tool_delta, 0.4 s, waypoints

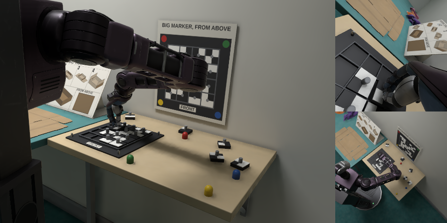R -174 358 1022, 15 99 4, -71 8 70, 5, tips 13 30 104, 20 47 105, 6 48 105, -9 35 50, -18 34 45. Base. Camera 404, 2 28 96, 100 -6 0

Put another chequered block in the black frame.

R503502508493510500495t501507498i499496498m500498499r500500501l500500500 B500500500
